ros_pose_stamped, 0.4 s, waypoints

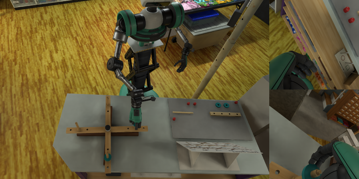R 618 -369 1024, -1 2 -100, 91 -41 -2, 36, tips 15 20 124, 24 69 125, 6 72 125, -10 43 56, -22 42 51. L 238 217 946, 12 -90 -41, -59 -40 70, 52, tips 15 -13 124, 21 -80 125, 4 -81 125, -12 -80 121, -27 -83 110. Base. Camera 1030 -668 2077, -51 30 -80, 42 91 8
right_pose: {position: {x: 0.6176, y: -0.3691, z: 1.0236}, orientation: {x: -0.839, y: -0.545, z: 0.000, w: 0.010}}
right_gripper: {position: 0.0356}
right_thumb: {thumb_x: 0.0151, thumb_y: 0.0203, thumb_z: 0.1244}
right_index: {index_x: 0.0239, index_y: 0.0694, index_z: 0.1254}
right_middle: {middle_x: 0.0057, middle_y: 0.0723, middle_z: 0.1254}
right_ring: {ring_x: -0.0103, ring_y: 0.0429, ring_z: 0.0561}
right_little: {little_x: -0.0220, little_y: 0.0417, little_z: 0.0511}
left_pose: {position: {x: 0.2382, y: 0.2174, z: 0.9459}, orientation: {x: 0.808, y: -0.230, z: 0.216, w: 0.498}}
left_gripper: {position: 0.0524}
left_thumb: {thumb_x: 0.0153, thumb_y: -0.0133, thumb_z: 0.1241}
left_index: {index_x: 0.0207, index_y: -0.0805, index_z: 0.1250}
left_middle: {middle_x: 0.0037, middle_y: -0.0809, middle_z: 0.1250}
left_ring: {ring_x: -0.0123, ring_y: -0.0804, ring_z: 0.1213}
left_little: {little_x: -0.0272, little_y: -0.0831, little_z: 0.1097}
base: {forward: 0.0000, left: 0.0000, turn_left: 0.000}

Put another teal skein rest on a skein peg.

right_pose: {position: {x: 0.6160, y: -0.3669, z: 1.0029}, orientation: {x: -0.839, y: -0.545, z: -0.001, w: 0.011}}
right_gripper: {position: 0.0205}
right_thumb: {thumb_x: 0.0152, thumb_y: 0.0326, thumb_z: 0.1223}
right_index: {index_x: 0.0233, index_y: 0.0648, index_z: 0.1242}
right_middle: {middle_x: 0.0057, middle_y: 0.0637, middle_z: 0.1227}
right_ring: {ring_x: -0.0105, ring_y: 0.0432, ring_z: 0.0559}
right_little: {little_x: -0.0216, little_y: 0.0417, little_z: 0.0511}
left_pose: {position: {x: 0.2384, y: 0.2174, z: 0.9459}, orientation: {x: 0.808, y: -0.230, z: 0.216, w: 0.497}}
left_thumb: {thumb_x: 0.0150, thumb_y: -0.0127, thumb_z: 0.1241}
left_index: {index_x: 0.0207, index_y: -0.0803, index_z: 0.1250}
left_middle: {middle_x: 0.0037, middle_y: -0.0815, middle_z: 0.1250}
left_ring: {ring_x: -0.0122, ring_y: -0.0803, ring_z: 0.1215}
left_little: {little_x: -0.0275, little_y: -0.0825, little_z: 0.1095}
